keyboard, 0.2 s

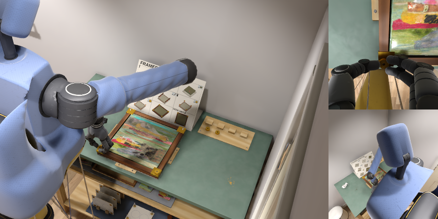R -268 1522 1256, 0 100 -1, 88 0 -47, 13, tips 0 -19 158, 15 17 160, -15 16 160. Base. Camera 1571, 3 70 72, 100 -5 0

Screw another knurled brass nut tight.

> d1 w2 e21 x13
